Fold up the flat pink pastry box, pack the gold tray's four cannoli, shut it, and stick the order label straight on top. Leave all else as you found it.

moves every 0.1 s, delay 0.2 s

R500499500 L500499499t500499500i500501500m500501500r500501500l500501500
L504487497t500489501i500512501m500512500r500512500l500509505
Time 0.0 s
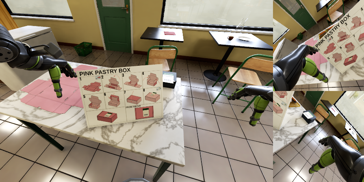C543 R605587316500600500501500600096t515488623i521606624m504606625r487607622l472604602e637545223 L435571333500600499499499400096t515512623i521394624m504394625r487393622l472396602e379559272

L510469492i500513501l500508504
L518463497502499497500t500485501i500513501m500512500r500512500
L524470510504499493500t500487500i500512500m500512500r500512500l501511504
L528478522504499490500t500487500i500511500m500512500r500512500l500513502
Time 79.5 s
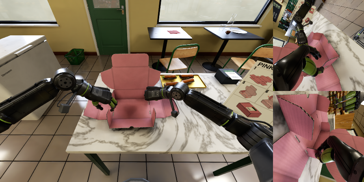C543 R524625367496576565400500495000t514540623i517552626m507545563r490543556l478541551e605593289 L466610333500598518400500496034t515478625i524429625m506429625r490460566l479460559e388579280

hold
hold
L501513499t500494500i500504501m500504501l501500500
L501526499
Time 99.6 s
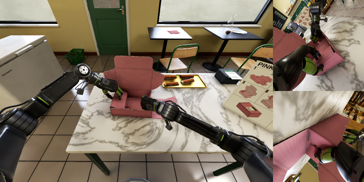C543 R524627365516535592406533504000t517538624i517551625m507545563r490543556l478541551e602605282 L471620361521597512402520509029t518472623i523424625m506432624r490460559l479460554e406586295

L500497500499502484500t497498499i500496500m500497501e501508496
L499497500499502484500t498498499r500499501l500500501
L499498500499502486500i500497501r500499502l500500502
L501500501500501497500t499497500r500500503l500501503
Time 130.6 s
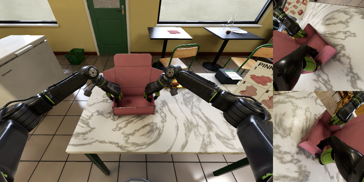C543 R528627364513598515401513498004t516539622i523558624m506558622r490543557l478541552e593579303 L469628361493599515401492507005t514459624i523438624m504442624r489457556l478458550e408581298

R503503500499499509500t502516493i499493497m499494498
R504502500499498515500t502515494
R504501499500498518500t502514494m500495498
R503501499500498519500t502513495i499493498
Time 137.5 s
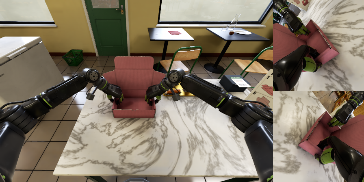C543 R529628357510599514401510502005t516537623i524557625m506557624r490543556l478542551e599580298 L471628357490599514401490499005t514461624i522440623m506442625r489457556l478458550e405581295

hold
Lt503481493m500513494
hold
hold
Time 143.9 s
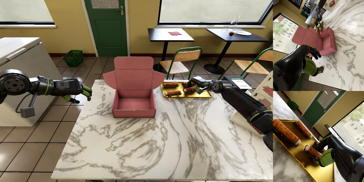C543 R600628395500594535470466589023t515525624i524564625m506564625r490540563l479539556e618584282 L441596334505595531409517462034t515478625i524429626m506429625r490460566l478461560e373564253

R489460491500493500500t501514497m499493497r500500497l500500498
R478470484500487500500l500500498
R467481476500480500500
R460489471500476501500r500501498l500501498
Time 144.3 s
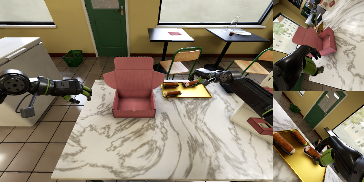C543 R597613392497593536463466587023t515525624i524562625m506562625r490540560l479540554e621578281 L441596334505595531409517462034t515478625i524429626m506429625r490460566l478461560e373564253

R458493469500474501500
R456494469500474500500
R456494469500474500500r500501498l500501499
R456494468499473501500
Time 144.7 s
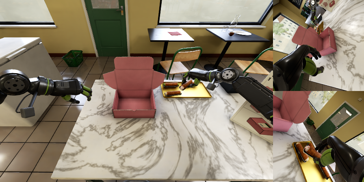C543 R579609380485593533435466568023t515524624i524562625m506562625r490541558l478541552e623578277 L441596334505595531409517462034t515478625i524429626m506429625r490460566l478461560e373564253

R456493469499473501500e493503509
R455494471500474500500r499502499e490504512
R454495474500476500500e487505515
R454496478500479501500e484505518
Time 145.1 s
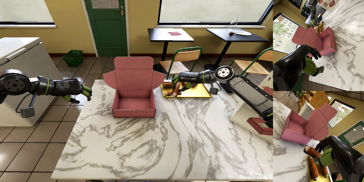C543 R557606365473594523412466533023t515524624i524562625m506562625r490542556l478541551e620580280 L441596334505595531409517462034t515478625i524429626m506429625r490460566l478461560e373564253

R452497483500483501500e481505520
R450498489500487500500e477505522
R449500494499491500500e474504523
R448501498499494501500e471504524
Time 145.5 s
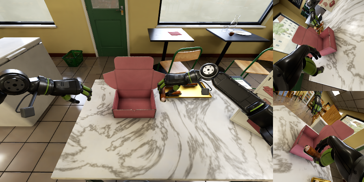C543 R535605357468593515406466509023t515524624i524562625m506562625r490543556l478541551e612582289 L441596335505595531409517462034t515478625i524429626m506429625r490460566l478461560e373564253

R447502501500496501500e468504523
R447502502501496500500e465503523
R447501502501496500500e463501522
R448502502500497500500e461501520
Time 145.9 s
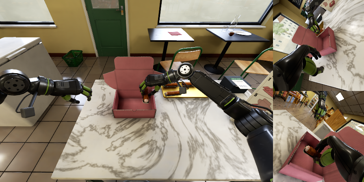C543 R511607357467594511406466501023t515524624i524562625m506562625r490543556l478541551e598584299 L441596334505595531409517462034t515478625i524429626m506429625r490460566l478461560e373564253

R451504502500497501500e462501516
R457509502501497501500
R470517501
R481524500500499500500
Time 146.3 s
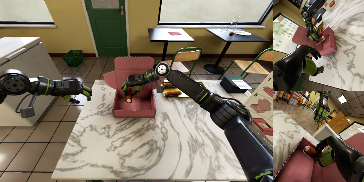C543 R489610358466593510406466497023t515524624i524562625m506562625r490543556l478541551e582584306 L441596334505595531409517462034t515478625i524429626m506429625r490460566l478461560e373564253

R492530500
R498531499
R501529499
R501524499
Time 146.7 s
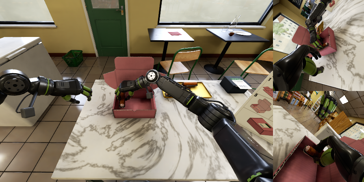C543 R484623359466594509406466496023t515524624i524562625m506562625r490543556l478541551e575590305 L442596334505595531409517462034t515478625i524429626m506429625r490460566l478461560e373564253

R501520499
R501516499
R501509499
hold
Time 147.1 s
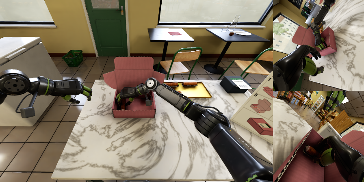C543 R484632359466593509406466496023t515525624i524562625m506562625r490543556l478541551e573595303 L441596334505595531409517462034t515478625i524429626m506429625r490460566l478461560e373564253

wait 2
R502503499t500507499i500496499m500497499
R503501499t500499500i500499500m500499500
R504499499t500498500i500502500m500502500
R504496499t500495500i499504500m500504500e505496501
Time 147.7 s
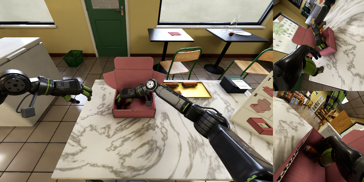C543 R484632359466593509406466496023t514525624i524563626m506563625r490543556l478541551e573595303 L441596335505595531409517462034t515478625i524429626m506429625r490460566l478461560e373564253

R504487499t500490500i500512500m500512500r500499502l500499501e506492503
R503477498t500486500i500518499m500518500r501497503l501497503e506489504
R501466498t501491500i500514499m500514500r500499505l501498505e506485505
R502460498t501497500i500507500r500499503e506482507
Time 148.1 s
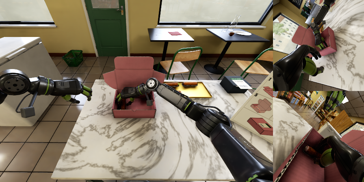C543 R485630359466594509406466496034t514520624i523569626m506568625r490543556l478541551e575593304 L442596334505595531409517462034t515478625i524429626m506429625r490460566l478461560e373564253

R508459498501501499500i500501500r500501505e510481506
R517464497501501498500r500499505l500500502e516482503
R531475496501502497500m500499500e526486497
R543486494501503496500r500500502l500500502e534491490
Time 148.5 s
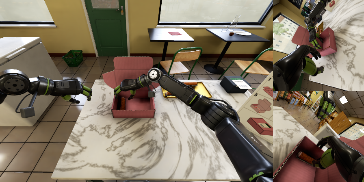C543 R487614358467594510406467496056t515512624i524582626m506582625r490541561l479539556e579586306 L441596334505595531409517462034t515478625i524429626m506429625r490460566l478461560e373564253

R550492493501504495500r500500501e538492486
R551495492501504495500l501500502
R551495492501504495500
R551495493501504495500
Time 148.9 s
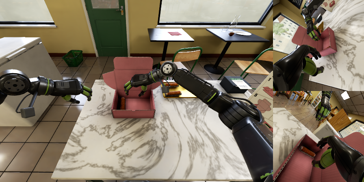C543 R507606356474595514404474501054t515512624i524582625m506581625r490541566l478539558e598581300 L441596334505595531409517462034t515478625i524429626m506429625r490460566l478461560e373564253

R551495495501505495500
R550496497501506495500e528489480
R548497502501509495500
R546497508501512495500
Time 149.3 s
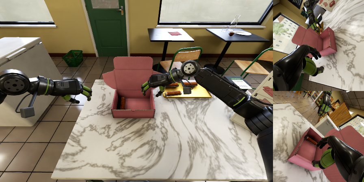C543 R529604354482597518402481508054t515512624i524582625m506581625r490540566l479539559e612577291 L441596334505595531409517462034t515478625i524429626m506429625r490460566l478461560e373564253

R543499515500515496500
R541501522501519497500
R539502529502522497500
R537503533501524498500
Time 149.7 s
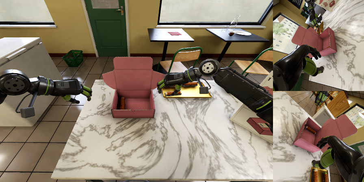C543 R550604360492597521405487527054t515512624i524582625m506581625r490540566l479539559e619574285 L441596335505595531409517462034t515478625i524429626m506429625r490460566l478461560e373564253

R536503535502525498500
R536503536502526497500e497495505
R535503536502526498500e495493508
R535503536502526498500e491497511
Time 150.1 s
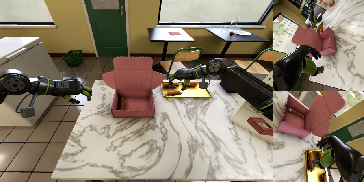C543 R567606375504597524421489560054t515512624i524582625m506581625r490540566l479539559e619573285 L441596335505595531409517462034t515478625i524429626m506429625r490460566l478461560e373564253

R536503536502526497500e487500514
R535503537503526497500e484498517
R535504537503526498500
R536503537502526498500
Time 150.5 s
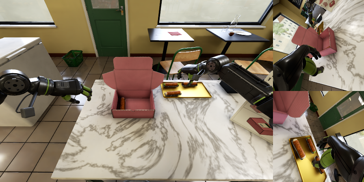C543 R581607389515596522446489583054t515512624i524582625m506581625r490540566l479539559e616572289 L441596334505595531409517462034t515478625i524429626m506429625r490460566l478461560e373564253

R534504535502525497500
R530506533502522497500
R521517522502515498500
R510527511502508499500
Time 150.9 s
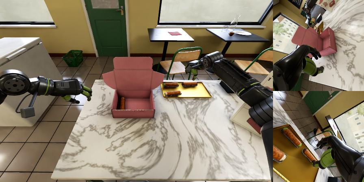C543 R599610407526595516485488598054t515512624i524582625m506581625r490540566l479539559e600569302 L441596334505595531409517462034t515478625i524429626m506429625r490460566l478461560e373564253

R504522503501503499500
R500507500501501499500
hold
hold
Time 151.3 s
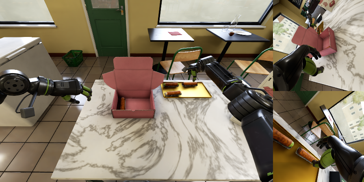C543 R604619411529595514496487599054t515512624i524582625m506581625r490540566l479539559e594572304 L441596334505595531409517462034t515478625i524429626m506429625r490460566l478461560e373564252

R499510498500499500500t500505500i500495500m500495500
R497521498
R497525498t500505500i500495500m500495500
R499521498t500504500i500495500m500495500
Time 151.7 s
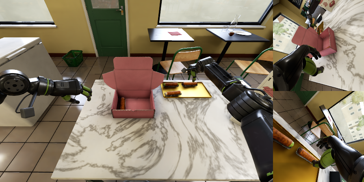C543 R604620411529595514496486599053t515513624i524581625m506580625r490540566l479539559e594573305 L441596334505595531409517462034t515478625i524429626m506429625r490460566l478461560e373564253

R501520498t500504500i500495500m500495500
R500518498t500504500i500495500m500495500
R499511498t500504500i500495500m500495500
Rt499504500i500495500m500495500
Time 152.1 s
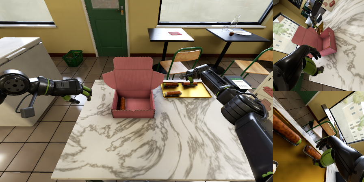C543 R603632411529595514495486599038t516519624i524573625m506573625r490540566l479539559e590578305 L441596334505595531409517462034t515478625i524429626m506429625r490460566l478461560e373564253

Rt500504500i500495500m500495500
Rt500505500i500495500m500495500
Rt501503499i500499499m500499499
Rt501509498i499497499m500497498r500500499l500500499
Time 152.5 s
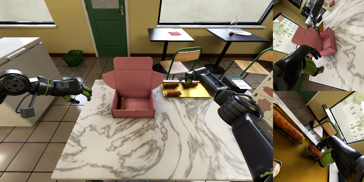C543 R603634411529595514496487599030t515523625i524568625m506567625r490540566l479539559e590578305 L441596334505595531409517462034t515478625i524429626m506429625r490460566l478461560e373564253

Rt501514496i499495498m500495497r500500497l500500497
Rt501515497i499493499m500494498l501500497
Rm500493498r500500497
Rr500500497l501501498
Ri499493498l500500498
Rr500500497l500500498
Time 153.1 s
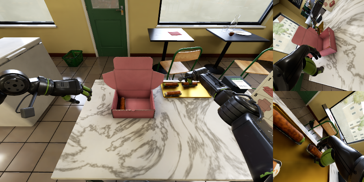C543 R603634411529595514496486599028t515525624i523568626m506567625r490540562l479539556e590578305 L441596334505595531409517462034t515478625i524429626m506429625r490460566l478461560e373564253

R501499499r500500497l500500498
R502499499
Rr500501497l500501498
hold
hold
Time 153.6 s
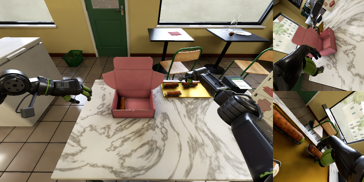C543 R603634411529595514496486599028t515524624i523567625m506567625r490541558l479540552e589578305 L441596334505595531409517462034t515478625i524429626m506429625r490460566l478461560e373564253

R500488498
R500475498r499501499l500501499
R501463499500499500500
R499459497e514480497
R492461490500494500500r500502499l500501500e523485491
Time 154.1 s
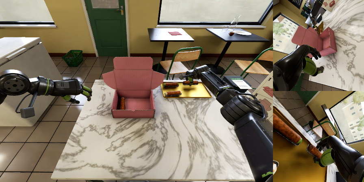C543 R603629411529595514496486599028t515524624i523567625m506566625r490541557l478541552e592577304 L441596334505595531409517462034t515478625i524429626m506429625r490460566l478461560e373564252

R483469481500488500500e530493484
R474480471500482500500
R467489463500477501500
R464493460499474501500
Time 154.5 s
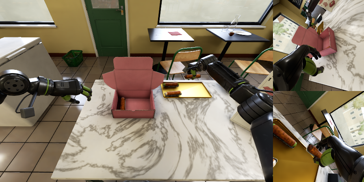C543 R598612406527594518483486597028t515524624i523567625m506566625r490543556l478542551e607571297 L441596334505595531409517462034t515478625i524429626m506429625r490460566l478461560e373564253

R463494461499474500500
R463494462499474501500
R463494462499474501500
R463494462500474501500
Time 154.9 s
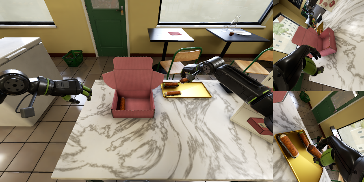C543 R581609390519594527448487584028t515524624i523567625m506566625r490543556l478542551e617572287 L441596334505595531409517462034t515478625i524429626m506429625r490460566l478461560e373564253

R463493462500474501500
R463493462500474501500
R463493463499474501500
R463494464499474500500e500499500
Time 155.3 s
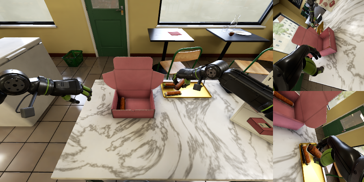C543 R565607373507594532419487558028t515524624i523567625m506566625r490543556l478542551e622573282 L441596334505595531409517462034t515478625i524429626m506429625r490460566l478461560e373564253

R462494467500476501500e497500504
R460496474500479501500e492502510
R458498480500482501500
R454499488500486501500
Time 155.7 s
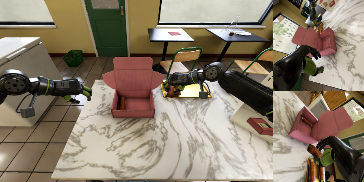C543 R548605359495595532404487525028t515524624i523567625m506566625r490543556l478542551e620573284 L441596335505595531409517462034t515478625i524429626m506429625r490460566l478461560e373564253

R452501494499490500500
R451502500500493500500
R450503504500495501500
R449504506500495500500
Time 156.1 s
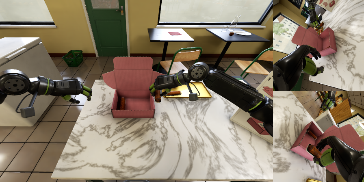C543 R527605354489595530401487506028t515524624i523567625m506566625r490543556l478542551e610575294 L441596335505595531409517462034t515478625i524429626m506429625r490460566l478461560e373564253

R450504506500496500500e461501525
R455507505501497501500e466501519
R462512504501497501500
R474519503
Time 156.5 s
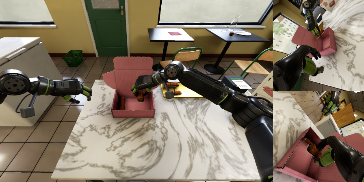C543 R507607357488595529401487499028t515524624i523567625m506566625r490543556l478542551e597576302 L441596334505595531409517462034t515478625i524429626m506429625r490460566l478461560e373564253

R485525502501499500500
R494530500
R499531499500499501500
R501528499
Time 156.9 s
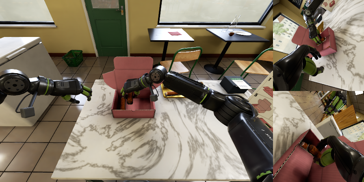C543 R494618358487595529401487496028t515524624i523567625m506566625r490543556l478542551e586582306 L441596334505595531409517462034t515478625i524429626m506429625r490460566l478461560e373564253

R501523499
R501519499
R500515499
R500508498
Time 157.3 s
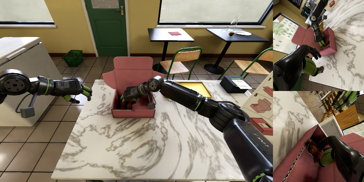C543 R494630359486595528401487495028t515524624i523567625m506566625r490543556l478542551e584588304 L441596334505595531409517462034t515478625i524429626m506429625r490460566l478461560e373564253

hold
hold
hold
R502499499t500510498i500495499m500496499
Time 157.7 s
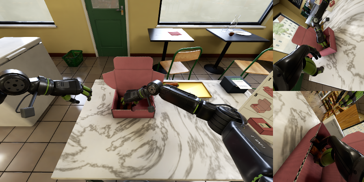C543 R494633358486595529401487495028t515524624i523567625m506566625r490543556l478542551e584589303 L441596334505595531409517462034t515478625i524429626m506429625r490460566l478461560e373564253

R504498500t500503500i500498500m500499500
R504496499t500499500i500501500m500501500
R503493499t500497500i500503500m500503500
R502485499t500496500i500505500m500505500
R502477499t500489500i500513500m500514500r500498504l501498503
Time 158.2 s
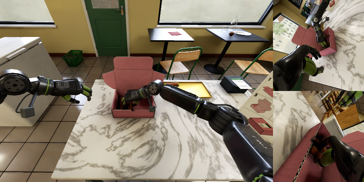C543 R495632358486595529401487495031t515522625i524569625m506568625r490543556l478542551e585589303 L441596334505595531409517462034t515478625i524429626m506429625r490460566l478461560e373564253

R502468499m500512500r500499503l500499503e504482506
R502461499r500498507l500499504
R508459499500501499500t500498500r500499504l500499502
R515462497499502499500r500500504l501498504
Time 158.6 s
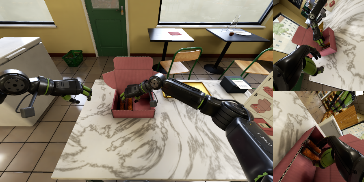C543 R495621358486595529401487495053t514513625i524580625m506580625r490542559l478541554e586584304 L441596334505595531409517462034t515478625i524429626m506429625r490460566l478461560e373564253

R530473495498503498500r500500502
R543484494497504497500r500500502l501499503
R550491493496505496500r500500502
R552493493495506496500r500500502l500500502e532489483
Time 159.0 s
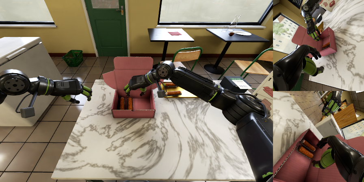C543 R508607357490596527401490500055t514512625i524582625m506582625r490541564l479539558e596576303 L441596334505595531409517462034t515478625i524429626m506429625r490460566l478461560e373564253

R551494493495506496500r500499501e530489482
R550494495496506496500r500499501e527492481
R547495499496509497500e523491483
R543495504496512497500
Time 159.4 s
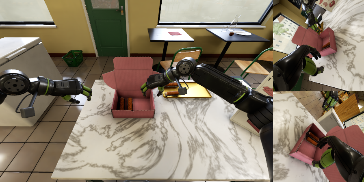C543 R530605354498598521401496510055t514512625i524582625m506582625r490540566l478539560e610572295 L441596334505595531409517462034t515478625i524429626m506429625r490460566l478461560e373564253

R538495511497516498500
R533496517498519499500
R528497522499522500500
R525497526499525500500
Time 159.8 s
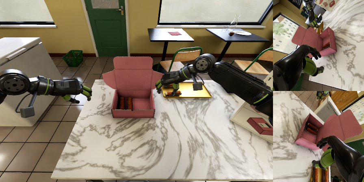C543 R546603358504599517405499530055t514512625i524582625m506582625r490540566l478539560e615569290 L441596334505595531409517462034t515478625i524429626m506429625r490460566l478461560e373564253

R524497528499526501500
R523496529500526501500
R523496529500526500500
R523497528500526500500
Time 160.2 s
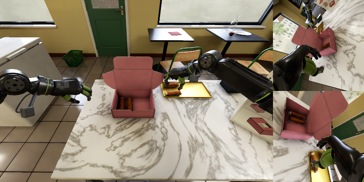C543 R557602370508599512422499563055t514512625i524582625m506582625r490540566l478539560e616567290 L441596334505595531409517462034t515478625i524429626m506429625r490460566l478461560e373564253

R523497529500526501500
R523497529500526501500
R524497529499526500500e485491514
R523497529499526500500
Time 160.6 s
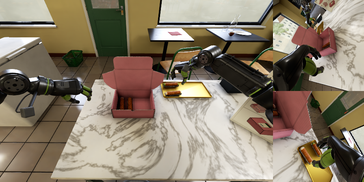C543 R569601384511599506458499591055t514512625i524582625m506582625r490540566l478539560e612566294 L441596334505595531409517462034t515478625i524429626m506429625r490460566l478461560e373564253

R520499528500524501500
R515503527500522500500
R508508525500518500500
R499514522501513500500
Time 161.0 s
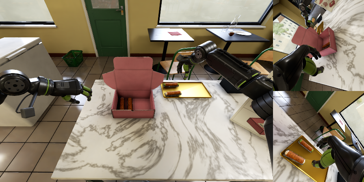C543 R578602397510599500494500600055t514512625i524582625m506582625r490540566l478539560e602563302 L441596334505595531409517462034t515478625i524429626m506429625r490460566l478461560e373564253

R490521520501508499500
R483526518500504499500
R478530517
R478530515
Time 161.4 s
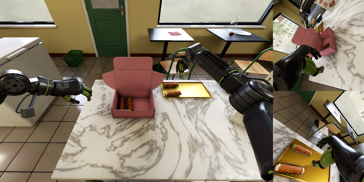C543 R574610406510599499508500600055t514512625i524582625m506582625r490540566l478539560e588565308 L441596334505595531409517462034t515478625i524429626m506429625r490460566l478461560e373564253

R486518508
R495506501
hold
R501499498
